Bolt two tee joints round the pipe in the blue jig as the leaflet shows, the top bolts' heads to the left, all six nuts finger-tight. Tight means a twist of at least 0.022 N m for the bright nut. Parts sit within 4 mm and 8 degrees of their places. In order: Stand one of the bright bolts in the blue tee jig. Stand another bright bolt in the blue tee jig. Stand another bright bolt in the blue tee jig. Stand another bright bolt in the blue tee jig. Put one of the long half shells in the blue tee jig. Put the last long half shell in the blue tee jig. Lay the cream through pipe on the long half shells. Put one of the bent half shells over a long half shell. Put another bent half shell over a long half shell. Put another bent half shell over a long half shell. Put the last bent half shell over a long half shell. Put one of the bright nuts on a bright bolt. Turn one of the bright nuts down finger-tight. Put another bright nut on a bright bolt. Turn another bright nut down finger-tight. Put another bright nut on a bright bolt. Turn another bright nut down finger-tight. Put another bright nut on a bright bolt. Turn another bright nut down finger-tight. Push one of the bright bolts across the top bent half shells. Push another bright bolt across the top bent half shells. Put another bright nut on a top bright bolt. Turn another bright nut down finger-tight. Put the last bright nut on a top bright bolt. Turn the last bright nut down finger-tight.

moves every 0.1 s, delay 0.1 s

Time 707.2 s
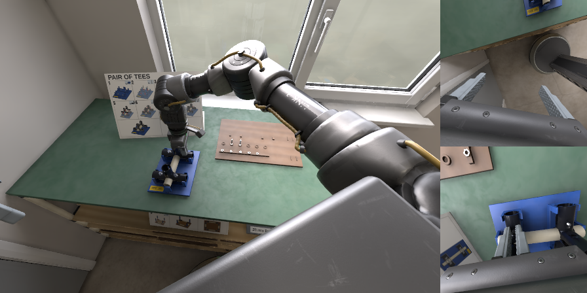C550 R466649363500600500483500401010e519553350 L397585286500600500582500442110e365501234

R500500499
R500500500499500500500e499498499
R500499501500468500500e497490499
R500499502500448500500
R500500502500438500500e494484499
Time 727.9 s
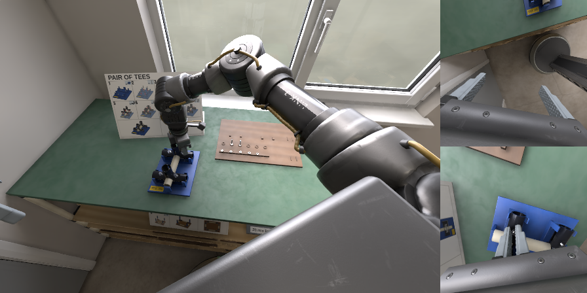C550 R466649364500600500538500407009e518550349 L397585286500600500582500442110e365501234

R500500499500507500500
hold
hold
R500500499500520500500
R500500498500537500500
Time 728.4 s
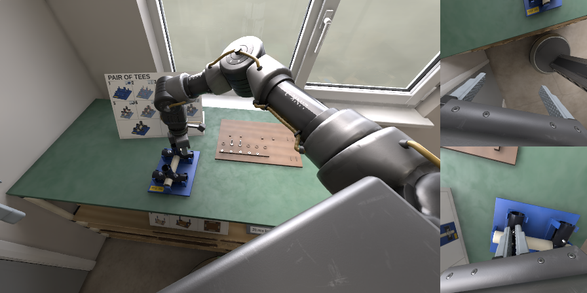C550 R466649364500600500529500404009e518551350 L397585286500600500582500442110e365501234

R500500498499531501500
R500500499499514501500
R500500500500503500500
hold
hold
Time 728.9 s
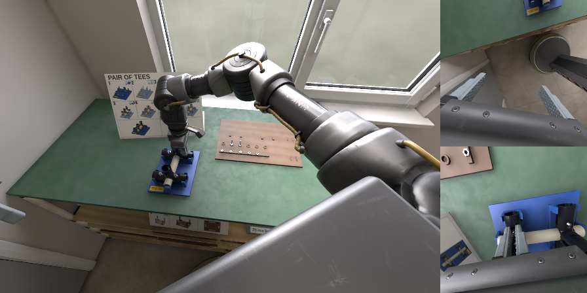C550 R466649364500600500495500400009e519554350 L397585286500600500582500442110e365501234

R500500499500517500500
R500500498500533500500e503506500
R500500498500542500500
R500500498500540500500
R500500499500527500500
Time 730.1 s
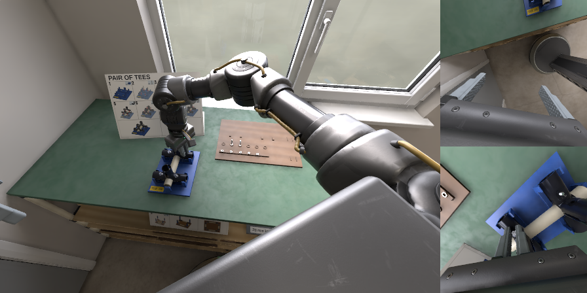C550 R465650363500600500440500420016e520558351 L397585286500600500582500442110e365502234

R506495499e506490503
R518486498e519479509 Le501500500
R535482500e536478515
R551487503e552485518
R564499504499500500504e562496517
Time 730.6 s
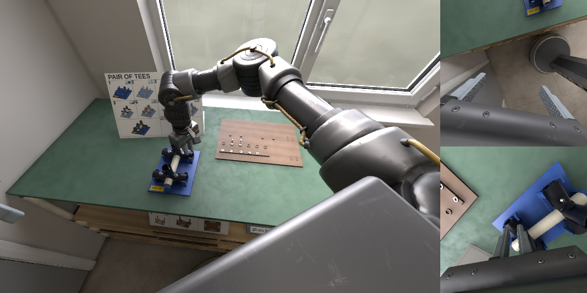C550 R470645363500600500440500420016e528551353 L397584286500600500582500442110e366501234

R567503507e564497513
R567506507e564498509
R567508506
R566508506500500500500
R567509506
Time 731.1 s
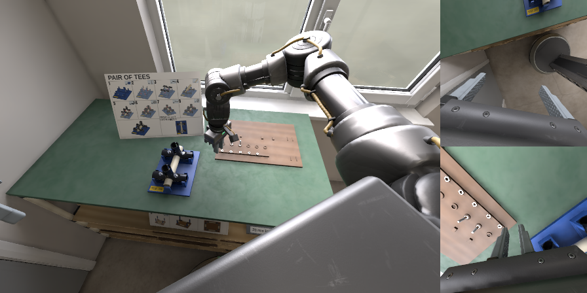C550 R504646365500600500440500420020e559551359 L397585286500600500582500442110e365501234

R567509507
R565509507e557501489
R557509506e548500488
R547510505
R534513503
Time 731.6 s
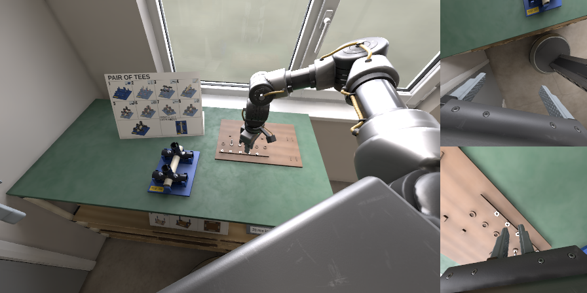C550 R536651368499600500440500420020e588552354 L397585286500600500582500442110e365501234

R521515502
R509513501
hold
hold
hold
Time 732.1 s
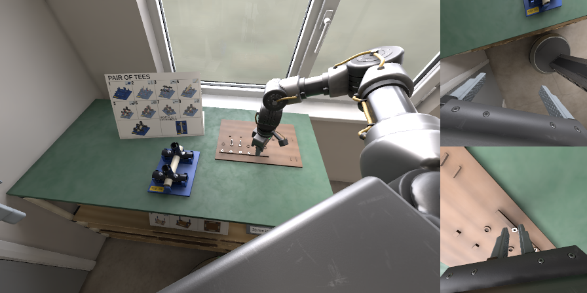C550 R547657369500600500440500420020e595556351 L397585286500600500582500442110e365501234

hold
hold
hold
R500506500500499500500
R500512500500498500500
R500512500
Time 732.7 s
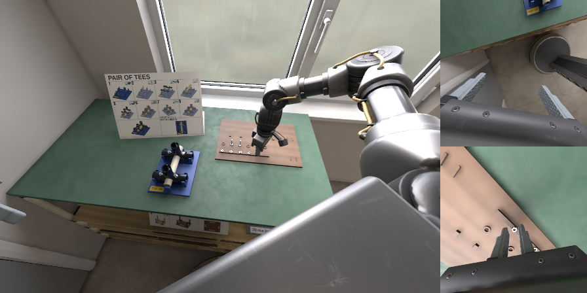C550 R546657369500600500440500420020e595556352 L397585286500600500582500442110e365501234

R500507500500499500486
hold
hold
hold
hold
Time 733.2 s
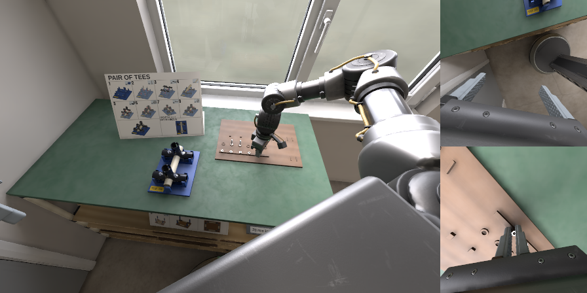C550 R546661369500600500442500419009e594558352 L397585286500600500582500442110e365501234

hold
R495488498500497500500
R487477494500493500500
R471473488500488500500e482482507
R457477481500484500500
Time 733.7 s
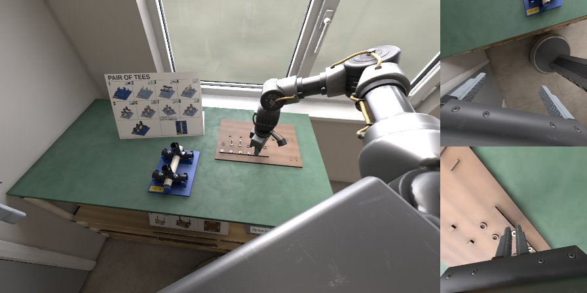C550 R543655368500600500447500415009e594556352 L397585286500600500582500442110e365501234

R446480478500481499500
R442483477500480500500
R443485477500480500500e445490509
R443486476500480500500e445488507
R442485476499480500500
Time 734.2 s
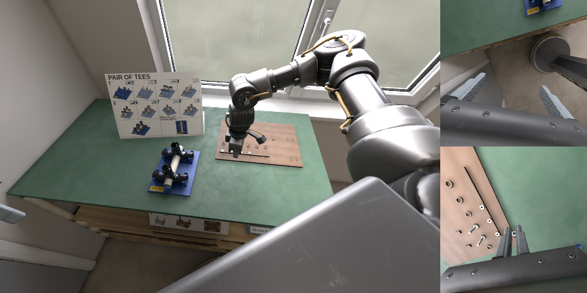C550 R516646357500600500477500403009e573550358 L397585286500600500582500442110e365501234

R442485476499480500500
R442485476500480500500
R443486476500480500500e442489492
R443486476500481500500e442488488
R443485477500481501500e445488485
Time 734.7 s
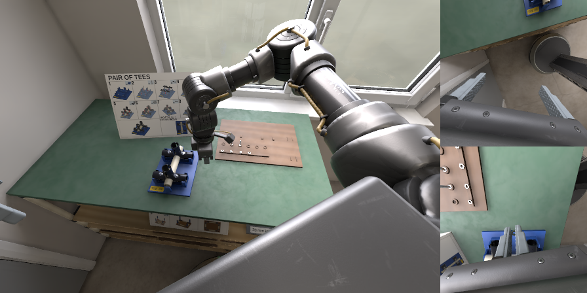C550 R487639345500600500512500401009e544545357 L397585286500600500582500442110e365501234

R447489478500482501500
R454496482500484500500
R467509488500489500500
R480520494
R490523499
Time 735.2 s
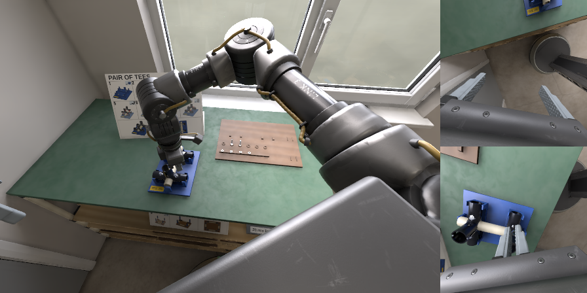C550 R465638337501600500537500407009e520542350 L397585286500600500582500442110e365501234

R495519500
R498512501
R499506500
hold
R500500500
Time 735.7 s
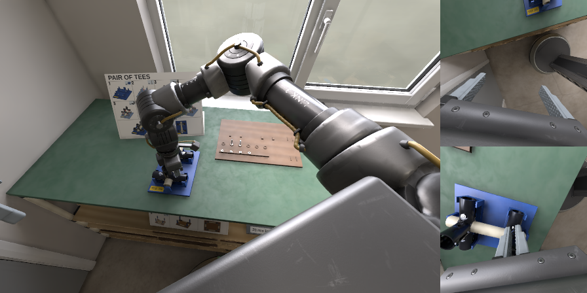C550 R462645337500600500537500407009e516549348 L397585286500600500582500442110e365501234

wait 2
R500505501500499500500
R500510501
R500510501
R500507500
R500504500
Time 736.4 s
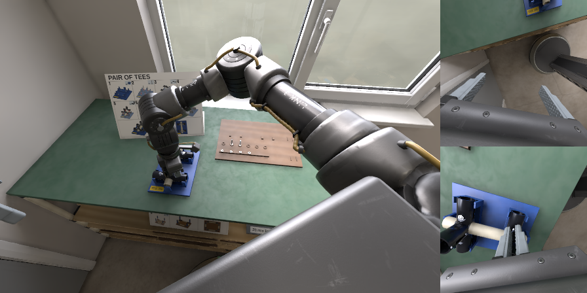C550 R462647337500600500538500407009e515551348 L397585286500600500582500442110e365501234

hold
R500502500500502500500
R500501499500506500500
R501501499500520500500e501502501
R501501498500535500500
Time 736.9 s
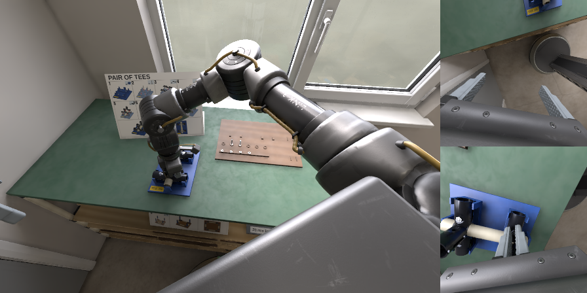C550 R462649337500600500534500406009e515552348 L397585286500600500582500442110e365501234

R501501498500545500500
R500501498500549500500e501508501
R500501498500550500500e498501500
R499501498500546500500
R500501499500529500500
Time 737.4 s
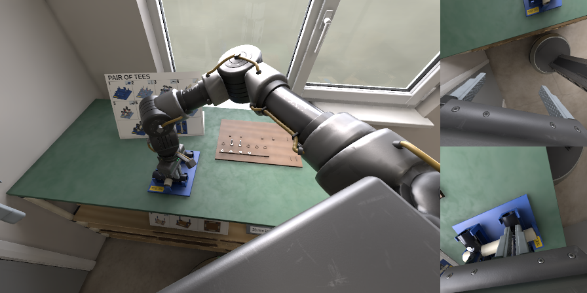C550 R462649336500600500463500407009e516554349 L397585286500600500582500442110e365501234

R500501500500512500500
hold
hold
R501500500500492500506
R501499501500481500500
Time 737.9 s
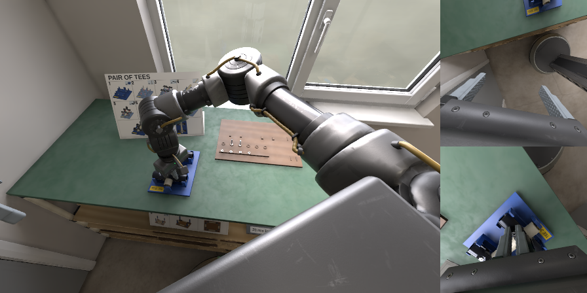C550 R462649336500600500440500420009e516556349 L397585286500600500582500442110e365501234

R501499502500463500500
R500499502500447500500e496484499
R500500502500438500500
R500499502500441500494
R500500501500467500500
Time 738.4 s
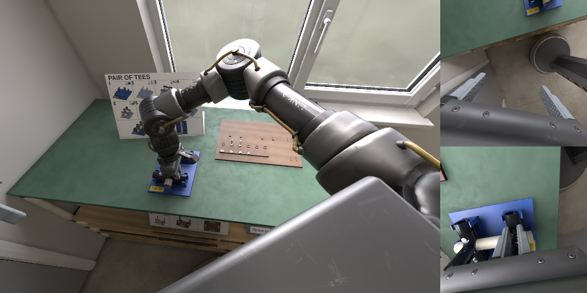C550 R462649337500600500504500400015e515551348 L397585286500600500582500442110e365502234

R501500501500499500500
R501500499500532500500e502505501
R501500498500552500500
R500500497500562500500
R499500497500559500505
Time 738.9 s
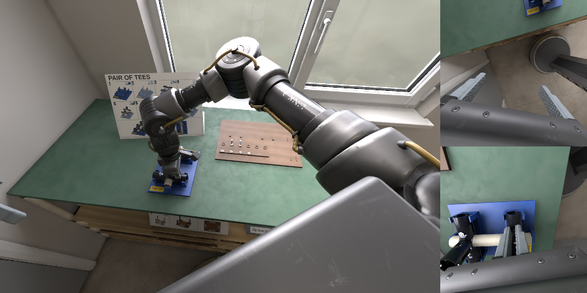C550 R462649337500600500506500400010e515551348 L397585286500600500582500442110e365502234

hold
R500500500500501500500
R501500501500469500500e497488500
R501500502500448500500
R501499503500437500500
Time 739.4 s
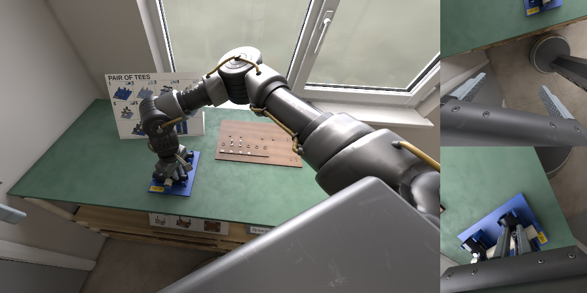C550 R462649336500600500461500408015e516554349 L397585286500600500582500442110e365502234

R500499502500440500494
R500500502500467500500
R500500500500499500500
R500500499500532500500e501506501 Le500500500
R500500497500552500500
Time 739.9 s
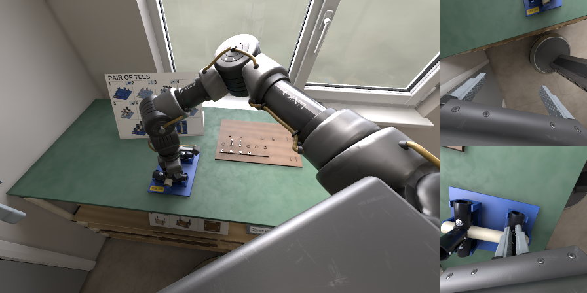C550 R462649337500600500529500404010e515550348 L397585286500600500582500442110e365501234

R500500497500562500500
R500500497500559500505e503514502
hold
R500500500500502500500
R500500501500468500500
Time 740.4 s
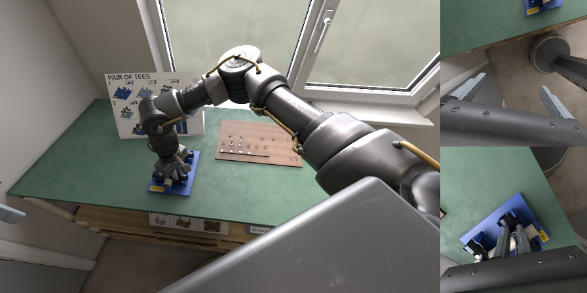C550 R462649336500600500446500416014e516555349 L397585286500600500582500442110e365501234

R501500502500448500500
R501499503500437500500e496483498
R500499503500441500495
hold
R501501500500499500500
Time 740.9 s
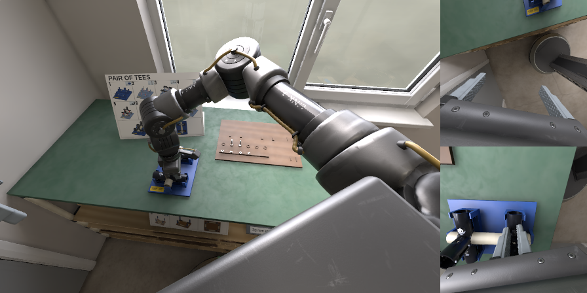C550 R462649337500600500514500401014e514550348 L397586286500600500582500442110e365501234

R501501498500531500497
R501500497500552500500e504512503
R500500497500563500500
R499500497500560500506
hold
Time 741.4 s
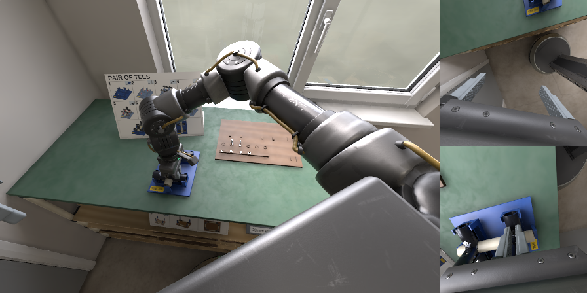C550 R462648336500600500474500403009e516553348 L397585286500600500582500442110e365501234

R500500500500501500500e498497500
R501500502500468500500
R501500503500448500500
R500500503500438500500
R500500502500441500494e495484497
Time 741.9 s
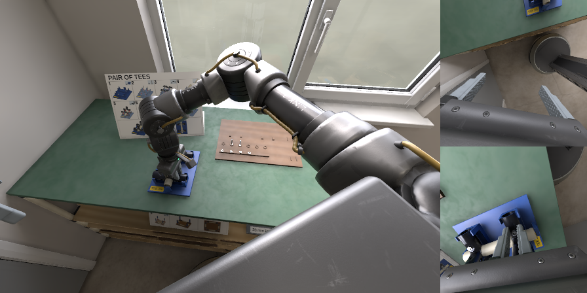C550 R462649336500600500481500402015e516553348 L397585286500600500582500442110e365501234

hold
R500499500500499500500
R500500498500532500500
R501500498500552500500
R500500497500562500500e504515502
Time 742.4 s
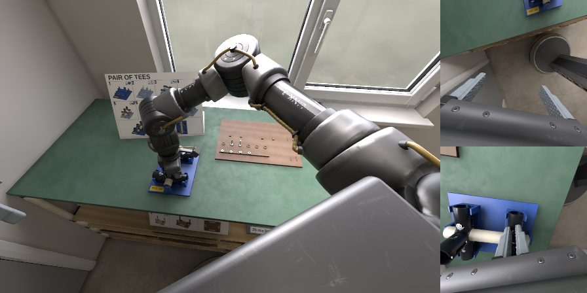C550 R462649337500600500523500403010e515550348 L397585286500600500582500442110e365501234

R500500497500559500505
hold
R500500500500501500500
R500499502500468500500
R501500503500448500500e497485499
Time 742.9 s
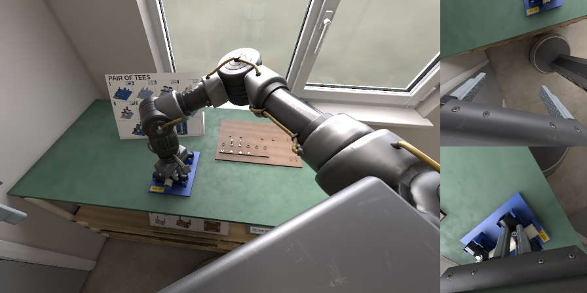C550 R462649336500600500449500414015e516556349 L397586286500600500582500442110e365502234

R501500503500438500500
R500499502500441500494
R500499501500467500500
R501500500500499500500
R500500499500532500500e502506502
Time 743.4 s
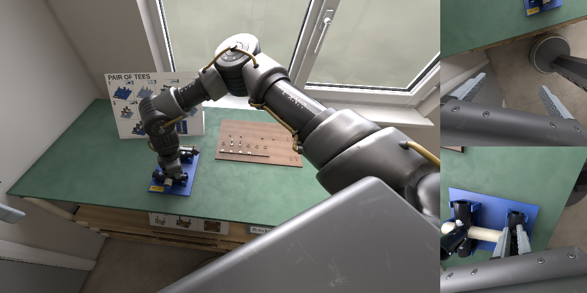C550 R462648337500600500532500405015e514549348 L397585286500600500582500442110e365501234

R500500498500552500500
R500501497500562500500
R500500497500559500504e503515502
R500500498500533500500
R500501500500501500500
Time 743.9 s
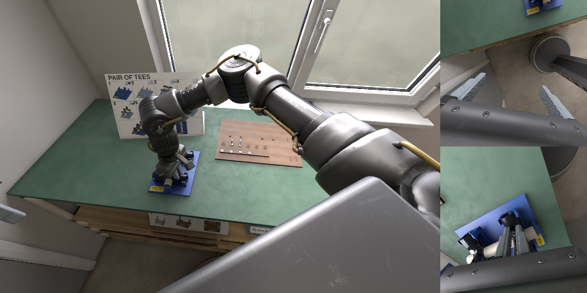C550 R462649336500600500454500411013e516555349 L397585286500600500582500442110e365501234

R500500501500468500500
R500500502499448500500e496485498
R500500503500438500500
R500499503500441500494
hold
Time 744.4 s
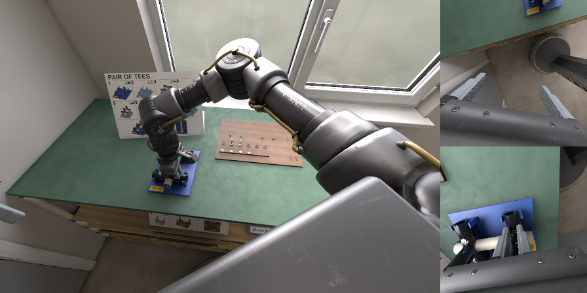C550 R462648337500600500503500400015e515550348 L397584286500600500582500442110e365501234

R501500500500499500500
R501500498500532500500
R501500497500552500500e504512503
R500500497500562500500
R499500497500559500505
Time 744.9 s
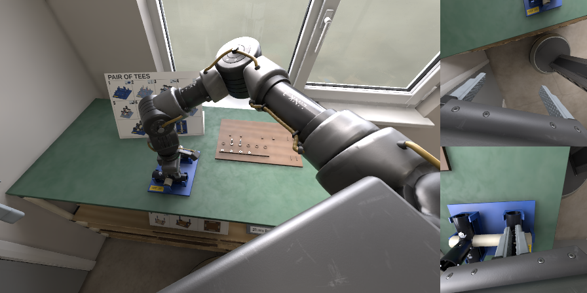C550 R462648336500600500495500400010e515551348 L397584286500600500582500442110e365501234

R499501498500533500500
R500500500500501500500
R501500502500469500500e498491500
R501500503500448500500
R500500503500438500500e495482498
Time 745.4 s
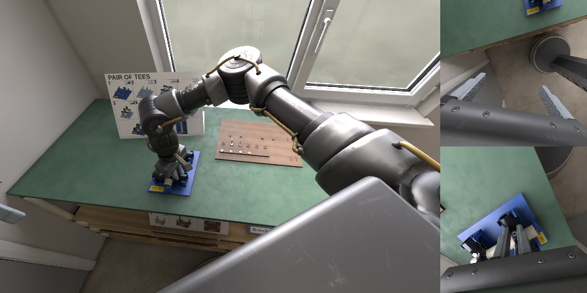C550 R462649336500600500454500411015e516554349 L397585286500600500582500442110e365501234

R500499502500441500495
R500499501500467500500
R501501500500495500500
R500500500500507500497
hold
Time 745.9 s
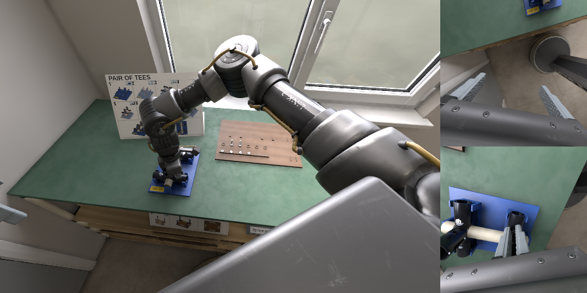C550 R462649337500600500530500405010e514550348 L397586286500600500582500442110e365502235

hold
hold
hold
hold
R501500499500525500500
R500500498500550500500e504513503
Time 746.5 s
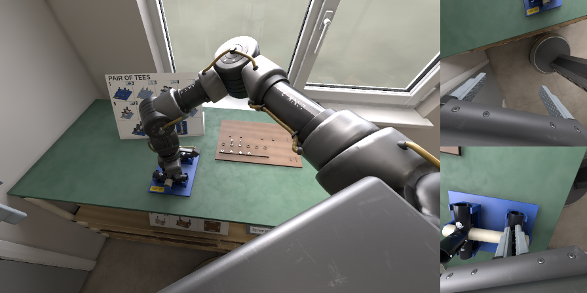C550 R462649337500600500525500403009e514550348 L397586286500600500582500442110e365502234

R500500497500564500500
R499500497500559500506e504513501
R500500498500532500500
R500500500500501500500
R501500501500468500500
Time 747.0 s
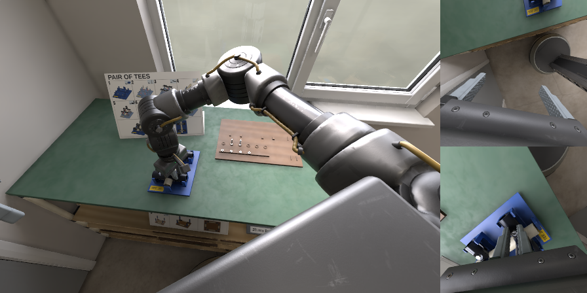C550 R462648336500600500447500415015e516555349 L397584286500600500582500442110e365501234

R501500502500448500500e497487499
R500500503500437500500
R499500503500441501494
R500500501500468500500
R501499500500499500500e500497500
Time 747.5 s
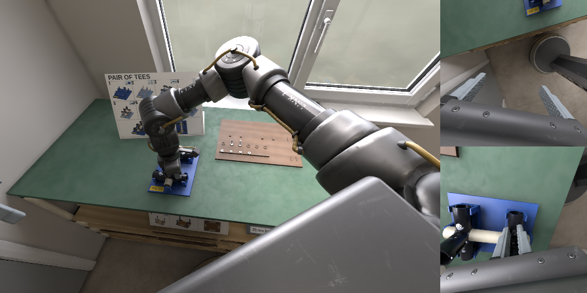C550 R462649337500600500530500405015e515550348 L397585286500600500582500442110e365501234

R501500498500532500500e502504502
R500500498500552500500
R500500497500562500500
R499500497500559500505
R500500498
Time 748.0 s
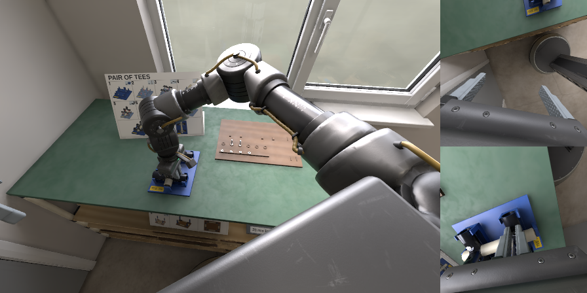C550 R462649336500600500463500407010e516554348 L397585286500600500582500442110e365501234

R500500500500501500500e499499500
R501500501500468500500e498489499 Le500501501
R501499502500447500500
R501499503500438500500
R500500503500441500494e495484497
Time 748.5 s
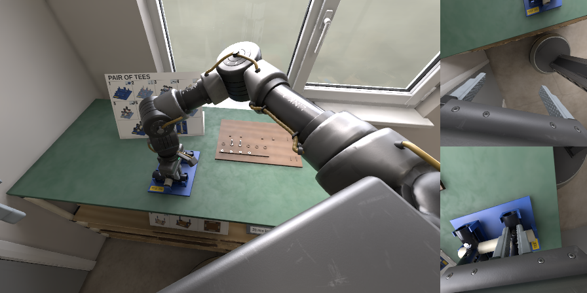C550 R462649337500600500492500400015e515553348 L397585286500600500582500442110e365502234

hold
R500500500500499500500
R500499498500532500500
R500500497500552500500
R500500497500562500500
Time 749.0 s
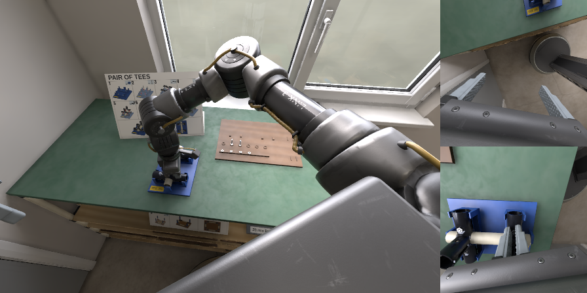C550 R462649337500600500505500400009e515550348 L397585286500600500582500442110e365502234

R500500498500559500505e503514502
R500500498500534500500
R500499500500501500500
R500499501500468500500
R501500503500448500500e497486499
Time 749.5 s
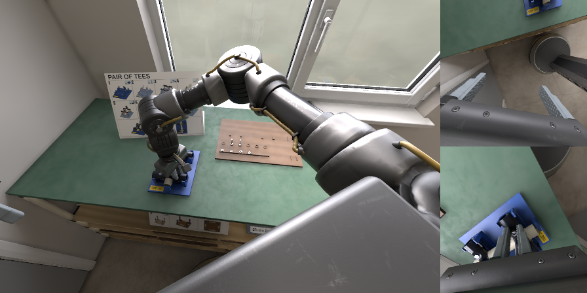C550 R462648336500600500454500411014e516555349 L397584286500600500582500442110e365501234

R501500503500438500500
R500500503500440500495
R500500501500467500500
R500500500500499500500
R500500498500532500497e502506502
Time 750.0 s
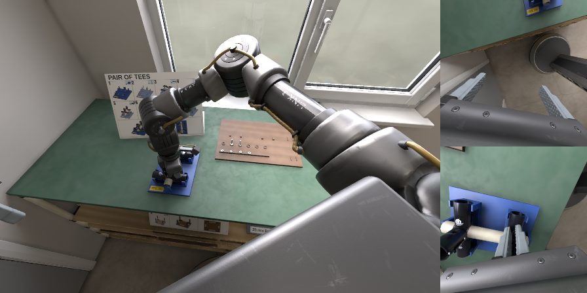C550 R462649337500600500532500405010e514550348 L397585286500600500582500442110e365502234

R500500497500552500500
R500500497500562500500
R500500497500559500506e503514502
hold
R500500500500501500500
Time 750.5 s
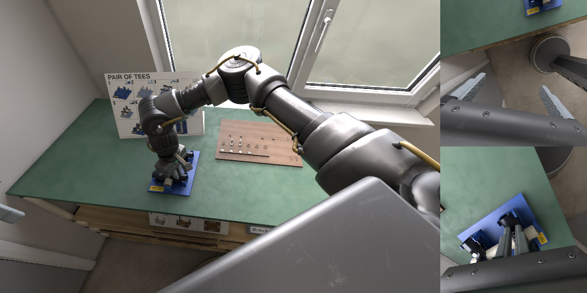C550 R462648336500600500448500414010e516555348 L397584286500600500582500442110e365501234

R500500502500468500500
R501500502500448500500e497487499
R501500503500438500500
R500499502500441500494
R500500501500467500500
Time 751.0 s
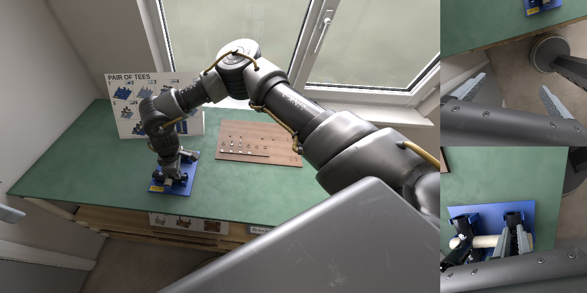C550 R462649337500600500514500401015e515551348 L397585286500600500582500442110e365502234

R500499500499499500500
R501500499499532500500e503505502
R500500498500552500500
R500500497501562500500
R499500497500559500505
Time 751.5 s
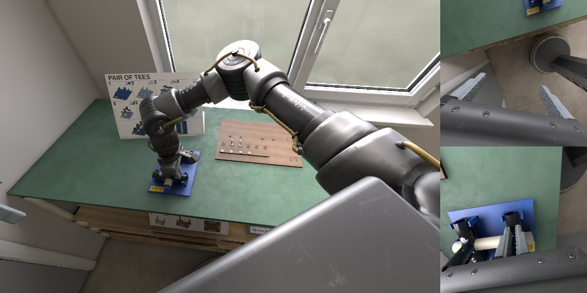C550 R462649336500600500484500401010e515552348 L397585286500600500582500442110e365502234

hold
R500500500500501500500e499499500
R501500501500468500500e497489499
R501499502500448500500
R500499503500438500500
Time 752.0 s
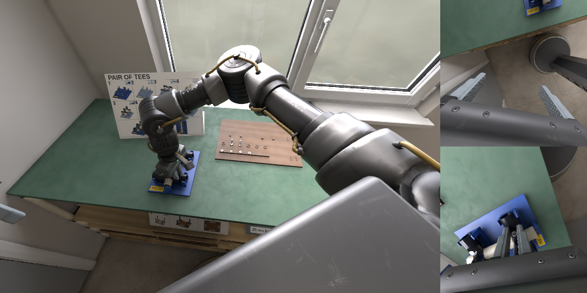C550 R462649336500600500471500404015e516555348 L397585286500600500582500442110e365502234

R500500503500440500494e495486497
R500500501500467500500
R500500500500500500500
R501500498500532500500
R501500498500552501500e505512503 Le500500500
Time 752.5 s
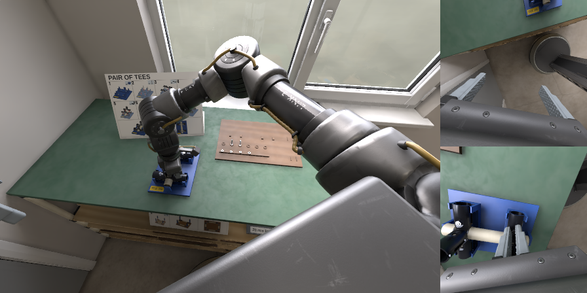C550 R462649337500600500528500404009e514550348 L397585286500600500582500442110e365502234

R500500497500563500500
R499500497500559500505
hold
R500500500500501500500
R501499502500468500500e498491500
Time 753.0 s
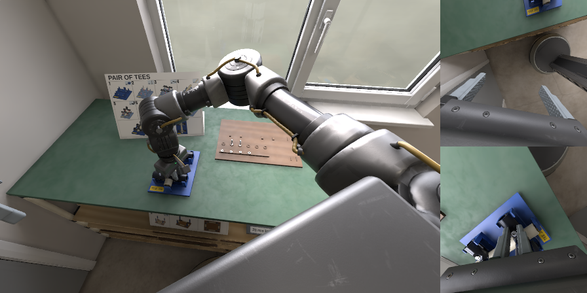C550 R462649336500600500447500415014e516556349 L397585286500600500582500442110e365502234

R501500502500447500500
R500500503500438500500e495483498
R500500502500441500495
hold
R500500500500499500500
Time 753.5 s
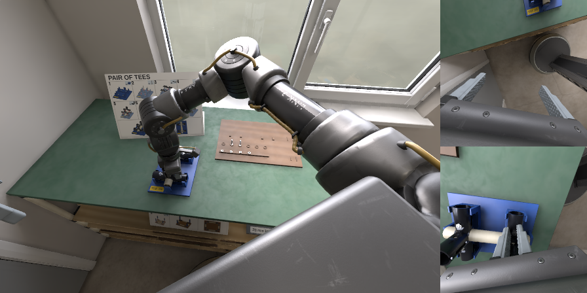C550 R462649337500600500523500403014e514550348 L397585286500600500582500442110e365502234

R501500499500532500497
R501500498500553500500e504512503
R500500497500563500500
R499500497500559500506
R500500498500533500500
